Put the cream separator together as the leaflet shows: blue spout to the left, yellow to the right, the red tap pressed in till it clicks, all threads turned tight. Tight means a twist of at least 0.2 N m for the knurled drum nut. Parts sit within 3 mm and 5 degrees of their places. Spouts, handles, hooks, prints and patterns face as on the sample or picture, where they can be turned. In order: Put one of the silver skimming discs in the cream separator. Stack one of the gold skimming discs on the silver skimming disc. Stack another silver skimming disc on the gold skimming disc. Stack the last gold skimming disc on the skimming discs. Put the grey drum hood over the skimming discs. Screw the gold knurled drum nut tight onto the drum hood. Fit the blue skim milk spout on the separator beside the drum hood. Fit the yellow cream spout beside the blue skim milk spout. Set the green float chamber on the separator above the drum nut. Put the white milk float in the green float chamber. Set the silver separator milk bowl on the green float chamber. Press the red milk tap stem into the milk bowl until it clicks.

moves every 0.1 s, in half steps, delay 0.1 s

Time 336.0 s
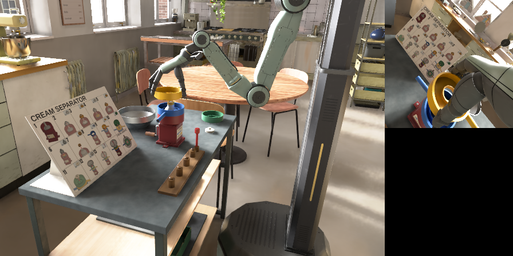C522 R478586565495600499400495495115t519489648i527624649m505625650r484621646e575587571

R506518517
R501506504502502499500
hold
hold
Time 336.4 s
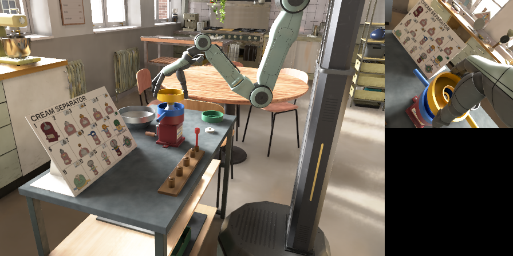C522 R478588567496600499400496496115t519489648i527624649m505625650r484621646e577587571

R500504500503500501500
R498512501504500500500
R500526500
R500536500502500499500
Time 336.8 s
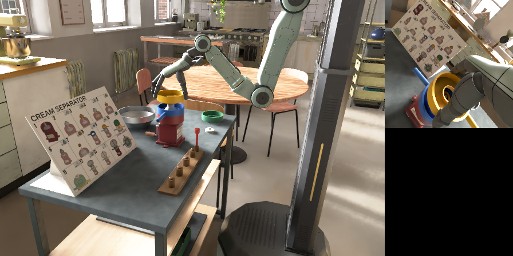C522 R478591568495600501400495496115t519489648i527624649m505625650r484621646e579588571

R502534499
R500522500
R500514500
R500510500
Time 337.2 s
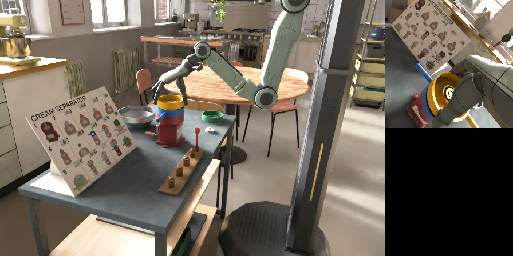C522 R478597568496600502400496496115t519489648i527624649m505625650r484621646e582588571

hold
R500502500t499517503i500491502m500493500r501496501
Rt500506501i500497501m500498500r500499500
R500500500500502500500t500499500i500501500m500501500r500501500
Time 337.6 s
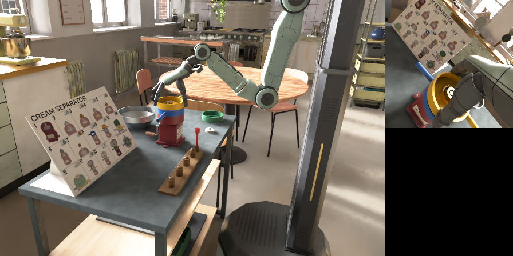C522 R478598568495600502400496496115t519488648i527624649m505625650r484621646e583588571

hold
Ri500500501m500501499r500501500
Rt500501500i499500500m500501499r500501500
Rt500499500i500501500m500503498r500503500
